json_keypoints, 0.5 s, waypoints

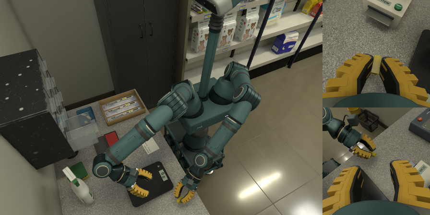R 435 -564 1149, 48 65 -60, 81 -59 0, 42. L 494 -429 992, 31 -72 -62, -92 -39 0, 12. Camera 758 -653 1990, -59 29 -75, 44 90 0
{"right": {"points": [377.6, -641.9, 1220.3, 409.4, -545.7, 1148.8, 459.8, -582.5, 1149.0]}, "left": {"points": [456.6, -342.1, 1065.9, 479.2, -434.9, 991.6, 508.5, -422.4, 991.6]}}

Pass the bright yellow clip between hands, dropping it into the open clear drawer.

{"right": {"points": [307.3, -575.1, 1216.1, 343.6, -481.0, 1144.3, 390.9, -518.9, 1144.1]}, "left": {"points": [477.2, -316.7, 1120.7, 445.0, -409.3, 1050.1, 473.7, -414.5, 1049.9]}}
